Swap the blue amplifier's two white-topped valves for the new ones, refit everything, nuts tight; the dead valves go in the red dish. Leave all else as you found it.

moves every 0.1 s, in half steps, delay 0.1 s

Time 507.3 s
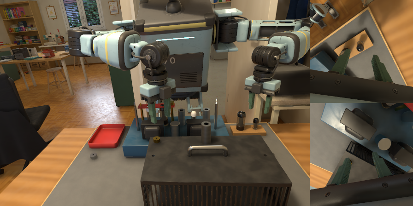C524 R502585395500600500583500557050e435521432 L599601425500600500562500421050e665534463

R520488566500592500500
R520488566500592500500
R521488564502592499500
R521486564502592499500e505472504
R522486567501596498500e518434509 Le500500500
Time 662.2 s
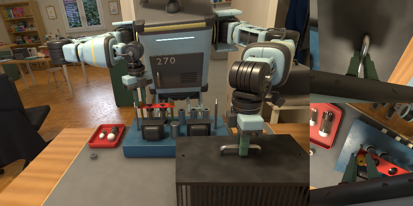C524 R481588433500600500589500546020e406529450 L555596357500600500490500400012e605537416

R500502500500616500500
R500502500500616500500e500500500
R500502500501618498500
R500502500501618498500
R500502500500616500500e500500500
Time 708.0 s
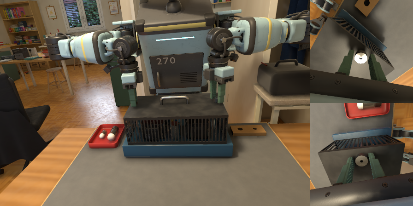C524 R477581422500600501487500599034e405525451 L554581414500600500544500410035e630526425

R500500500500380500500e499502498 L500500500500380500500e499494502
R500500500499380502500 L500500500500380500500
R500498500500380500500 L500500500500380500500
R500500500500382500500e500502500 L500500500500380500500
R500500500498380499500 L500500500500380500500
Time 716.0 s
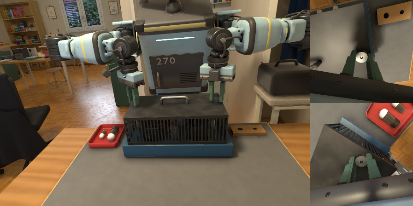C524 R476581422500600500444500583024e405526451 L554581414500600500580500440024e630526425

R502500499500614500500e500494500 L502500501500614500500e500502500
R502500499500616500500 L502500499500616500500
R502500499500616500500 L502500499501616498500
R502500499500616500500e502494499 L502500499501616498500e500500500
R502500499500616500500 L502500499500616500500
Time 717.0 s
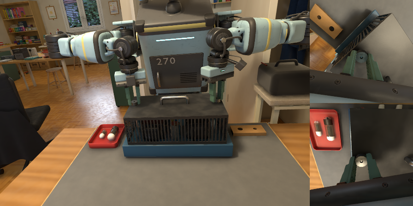C524 R476581422500600500600500504024e405524451 L554581415500600500406499465024e630528425

R501500496500616500500 L501500496501616498500
R499500496500616500500 L501500496500616500500
R499500496500618500500e499494502 L501502498500616500500e500500500
R499500498500618500500 L501502498500616500500
R499500498500612500500 L501502498500612500500
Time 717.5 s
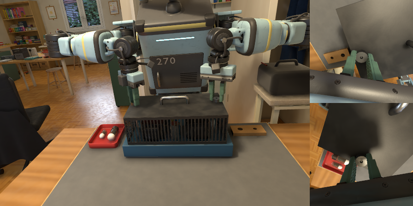C524 R477581422500600500551500414024e405523451 L554581415500600500424500565024e630528425

R499500498500578500500 L501502498500578500500
L501502498500532500500
R499500498500506500500 L499500498500506500500
hold
R499500498500500500510 L499500498500500500510
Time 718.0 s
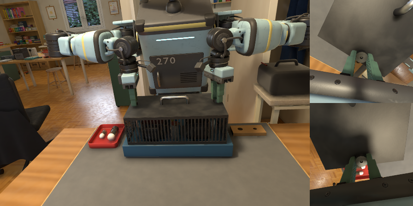C524 R477581422500600500497500400024e405523451 L554581415500600500470500595024e630529425

R499500498500492500500 L499500498500492500500
R498500499500480500500e499492502 L500500500500480500500
R499500502500446500500 L499500502500446500500
R502500501500408500500 L500500500500408500500e498492499
R500502500500386500500 L500502500500386500500
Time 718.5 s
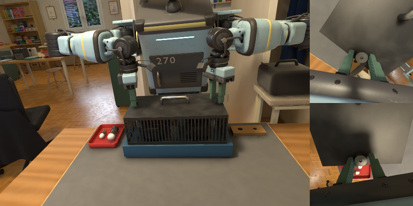C524 R476581422500600500516500401034e405522451 L554581414499600500453500588034e630529425

R500500500500380500500e496506501 L500500500498380499500
R500498500500380500500 L500500500500382500500e500496500
R500500500500382500500 L500500500500382500500
R500500500500382500500 L501498498500380500500
R500502500500382500500e500504500 L500502500500380500500e498496499
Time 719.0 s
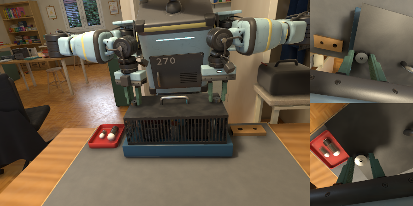C524 R477581422500600500595500468034e405523451 L554581414500600500400500500034e630528425

R500498500500382500500 L500500500500382500500
R500500500500380500500 L499500502500382500500
R500502500500380500500e498502499 L500500500500380500500e500496500
R500500500500380500500 L500500500500380500500
R500498500500382500500 L500500500500382500500
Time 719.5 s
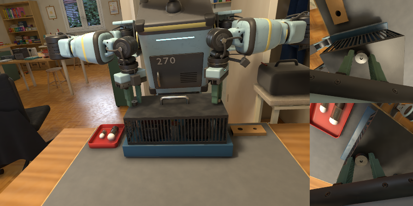C524 R477582422500600500571500570034e405525451 L554582414500600500455500411034e630527425

R500500500500380500500e500502500 L500500500500380500500e500496500
R500500500500380500500 L500500500500380500500
R500500500500380500500 L500498500500380500500
R500500500500380500500e500502500 L500500500500380500500e500496500
R500500500498380499500 L500500500500382500500
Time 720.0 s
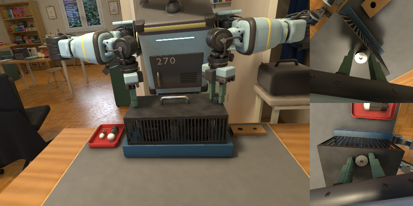C524 R477581422500600500470500595034e405526451 L554582414500600500560500420034e630527425

R500500500498380499500 L500500500500380500500
R500502500500382500500e500502500 L500500500500380500500e500496500
R500500500500382500500 L500500500498382499500
R500500500500380500500 L500500500498382499500
R500500500500380500500e500502500 L500500500500380500500e502494501
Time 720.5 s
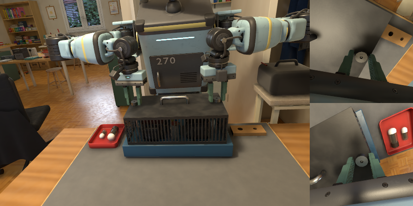C524 R477581422500600500401500516034e405526451 L554581414500600500599500517034e630525425

R500500500500384500500 L500500500499382502500
R500500500500420500500 L500500500500420500500
R500500500500466500500 L500500500500466500500
hold
L500500500
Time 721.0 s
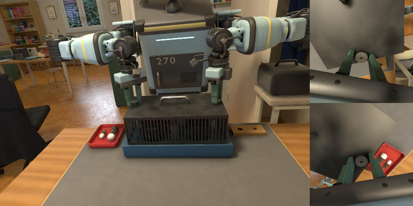C524 R477581422500600500420500440034e405527451 L554582414500600500556500583034e630525425

R500500500500504500466 L500500500500504500466
R500500500500538500500 L500500500500540500500
R500500500500584500500e499494502 L500500500500584500500e501500498
R500500500500610500500 L500500500500608500500
R500500500500616500500 L500500500500616500500
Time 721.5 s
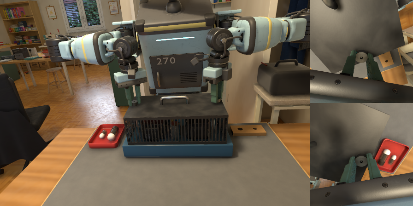C524 R477581422500600500406500466025e405527451 L554582414500600500578500563024e630525425

R500500500500616500500e498494499 L500500500500616500500e499500502
R500500500500616500500 L500500500500616500500
R500500500500616500500 L502500501501616498500
R500500500500616500500e500496500 L502500501501616498500e500502500
R502500501500616500500 L502500501501616498500
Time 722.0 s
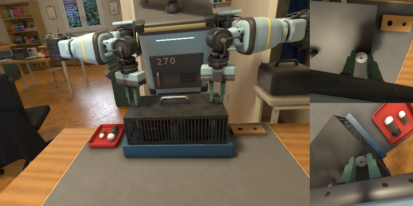C524 R476581422500600500425500566025e405526451 L554582414500600500593500462024e630526425

R502500501500616500500 L502500501501616498500
R502500499500616500500e502496499 L502500501501616498500e500500500
R501500498500614500500 L502500499501616498500
R501500498500614500500e500494500 L502500499501616498500
R501500498500616500500 L502500499501616498500e498500499
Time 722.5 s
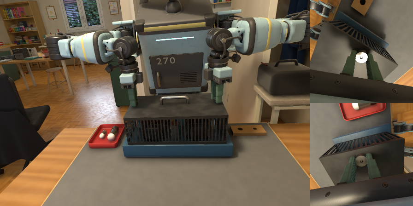C524 R476581422500600500522500598024e405525451 L553582415500600500511500401024e630527425

R501500498500616500500 L502500499501614498500
R501500498500616500500 L502500499501614498500
R501500498501618498500e502498501 L502500499501616498500e501500498
R501500498501616498500 L502500499500616500500
R501500498500616500500 L502500499500616500500
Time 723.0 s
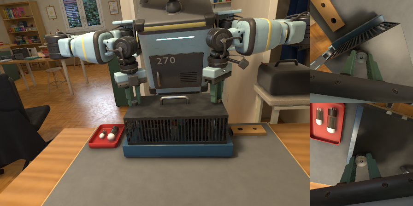C524 R476582422500600500596500528024e405524451 L554582415500600500418500442024e630528425

R501500498500614500500e502494501 L502500499498616499500e500498500
R501500498500616500500 L501500498500616500500
R501500498500616500500 L501500498500616500500
R501500498500616500500e500494500 L501500498500616500500e498500499
R501500498500616500500 L501500498500616500500
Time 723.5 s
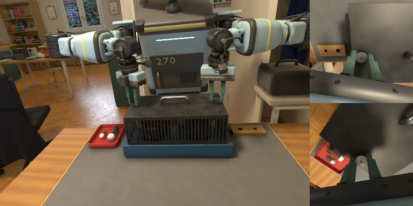C524 R477582422500600500571500429024e405524451 L554582415499600500410499544024e630529425

R501500498500616500500 L501500498500616500500
R501500498500586500500e500496500 L501500498500586500500
R501500498500540500500 L501500498500540500500
hold
hold
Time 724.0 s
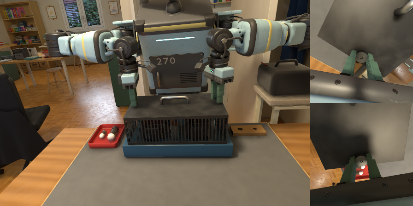C524 R477582422500600500497500400024e405522451 L554582415500600500471500596024e630529425

R501500498500490500510 L501500498500490500510
R501500498500476500500 L501500498500474500500e498492499
R500500500500438500500 L500500500500438500500
R499500502500402500500e498504501 L499500502500402500500
R499500502500384500500 L499500502500384500500
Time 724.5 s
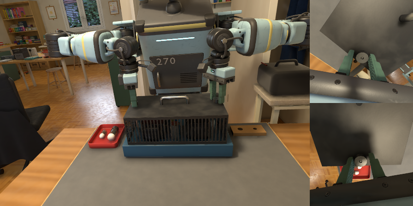C524 R477582422500600500519500402034e405523451 L554582414500600500450500587034e630528425

R500502500500380500500e498502501 L500500500500380500500
R500502500500380500500 L500500500500380500500
R500500500500380500500 L500500500500380500500e500492500
R500500500500380500500 L500502500500380500500
R500500500500380500500e500498500 L500500500500380500500
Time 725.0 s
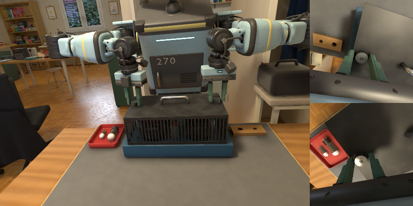C524 R477582422500600500596500471034e405524451 L554582414499600500400499496034e630528425

R498500499500380500500 L500500500500382500500
R500500500500380500500 L500500500500380500500e498496499
R500500500500382500500 L500500500500380500500
R500500500500380500500 L500500500500380500500
R500500500500380500500e501500498 L500500500500380500500e498494501
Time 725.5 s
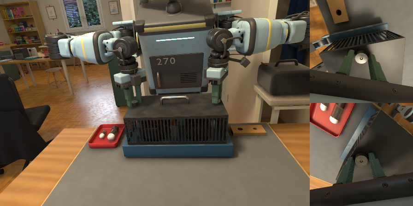C524 R477582422500600500569500572034e405525451 L554582414500600500458500409034e630527425

R500500500500380500500 L500500500500380500500
R500500500498380499500 L500498500500380500500
R500502500500380500500e501502498 L500502500500380500500e498498499
R500500500500380500500 L498500499500380500500
R500498500498382499500 L500500500500382500500
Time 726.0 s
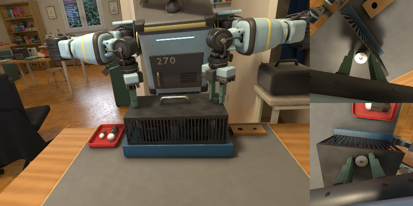C524 R477582422500600500466500594034e405526451 L554582414500600500563500422034e630527425

R500500500498380499500e500500500 L500500500500380500500e500494500
R500500500500380500500 L500500500500380500500
R500500500500382500500 L500498500500382500500
R500500500500380500500e500502500 L500500500500380500500e502496501
R500500500498380499500 L500500500498380499500
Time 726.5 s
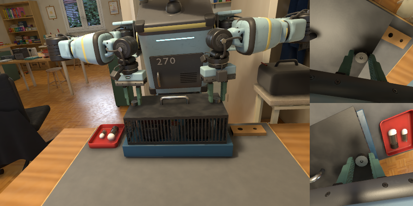C524 R477582422500600500403500523034e405527451 L554582415500600501600500509034e630526425

R500500500498388499500 L500500500498388499500
R500500500500430500500 L500500500499430502500
R500500500500474500500 L500500500499474502500
L500500500500496500500
R500500500500500500500 L500500500
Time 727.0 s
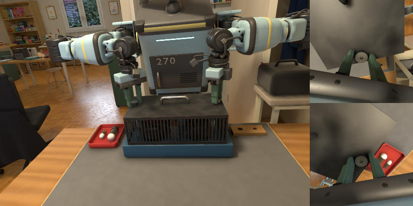C524 R477582422500600500420500441034e405528451 L554582414500600500557500582034e630526425

hold
R500500500500508500466 L500500500500508500466
R500500500500544500500e498492499 L500500500500544500500e499494502
R500500500500584500500 L500500500500584500500
R500500500500604500500 L500500500500604500500
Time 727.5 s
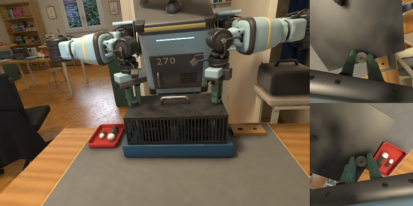C524 R477582422500600500413500451025e405527451 L554582415500600500567500574026e630525425

R500500500500608500500e500496500 L500500500500608500500
R500500500500610500500 L500500500500608500500
R500500500500608500500 L500500500500608500500e500498500
R500500500500608500500 L502500501500606500500
R500500500500608500500e500496500 L502500501501606498500
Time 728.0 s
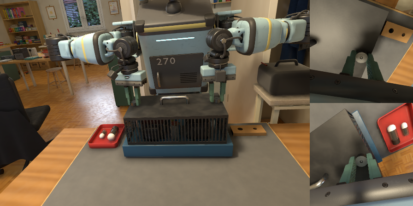C524 R476582422500600500411500546025e405526451 L554582414500600500599500486025e630526425

R502500501500608500500 L502500501501608498500
R502500501501608498500e502494501 L502500501501608498500e500500500
R502500501501608498500 L502500501500608500500
R502500499500608500500 L502500499500608500500
R502500499500608500500e501496498 L502500499501606498500e498500499
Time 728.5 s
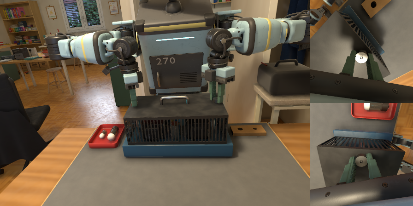C524 R476582422500600500491500600025e405525451 L554582415500600500542500409025e630527425

R502500499501608498500 L502500499501606498500
R502500499501608498500 L502500499500608500500
R502500499500604500500e500496500 L502500499500604500500e500500500
R501500498500580500500 L502500499500580500500
R501500498500556500500 L502500499500554500500
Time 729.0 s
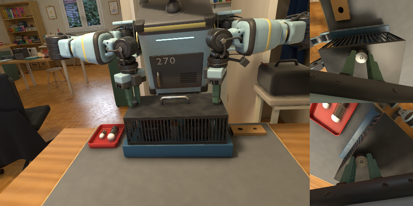C524 R476582422500600500578500563025e405525451 L554582415500600500448500415025e630528425

R501500498500544500500 L502500499500542500500
R501500498500540500500 L502500499498540499500
R501500496500540500500 L502500499498540499500
R501500496500540500500e500494500 L502500499500540500500
R501500496500540500500 L501500498501540498500
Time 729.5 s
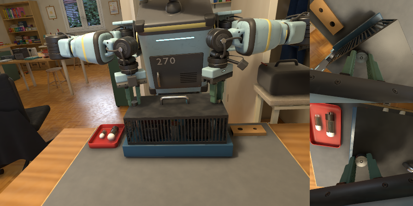C524 R476582422500600500597500523025e405525451 L554582415500600500417499445025e630528425

R501500498500540500500 L501500498501540498500
R501500498498542499500 L501500498500542500500e500494500
R501500498498540499500 L502500499500540500500
R501500496500530500500 L502500499500532500500
R500500500500494500500 L500500500500494500500
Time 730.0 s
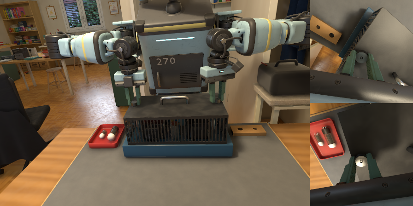C524 R477582422500600500599500487025e405524451 L554582415500600500403500478025e630528425

hold
R500500500
hold
hold
R500500500500516500500
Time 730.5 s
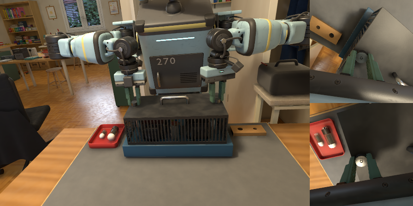C524 R477582422500600500599500490025e405525451 L554582415500600500403500475025e630528425

R500500500500534500500
R500500500500542500500
R500500500500494500500
hold
R500500500500490500500
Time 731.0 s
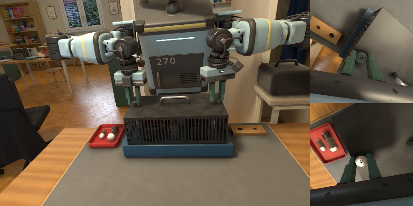C524 R477582422500600500598500480024e405525451 L554582415500600500403500475025e630528425

hold
hold
R500500500500498500540 L500500500500500500540
R500500500500498500540 L500500500500500500540
R500500500500498500539 L500500500500500500540
R500500500500500500500 L500500500500500500527
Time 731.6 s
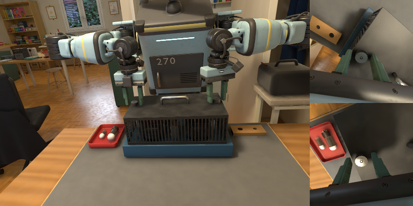C524 R477582422500600500598500482052e405525451 L554582415500600500403500474050e630528425

hold
hold
R500498500 L500498500
R499484502 L502484501
R497466503 L504466501
R491446508 L510444507
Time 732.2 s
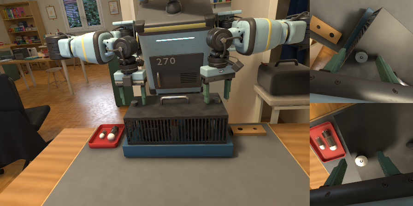C524 R476581422500600500598500481070e405525451 L554581415500600500403500474070e630527425

R481430515e486462521 L519430514
R475424522 L530426517
R469430526 L536430521
R474448524 L530448517
R481464515 L521464513
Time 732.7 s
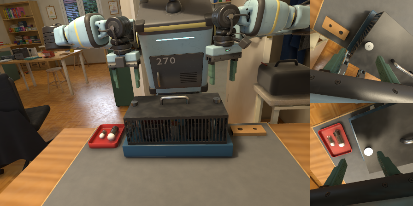C524 R471563427500600500598500481070e401517457 L560564418500600499403500474070e636520429

R490482507 L511482505
hold
hold
hold
hold
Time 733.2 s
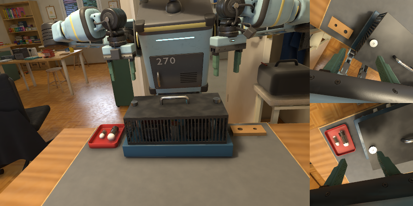C524 R469558429500600500598500481070e399515460 L563559419500600499403500474070e638518431

hold
hold
hold
hold
hold
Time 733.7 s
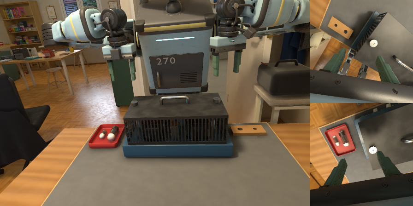C524 R469558429500600500598500481070e399515460 L563559419500600500403500474070e638518431

hold
hold
hold
hold
hold
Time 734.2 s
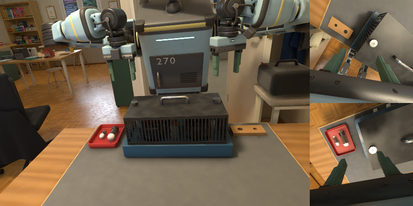C524 R469558429500600500598500481070e399515460 L563559419500600500403500474070e638518431

done
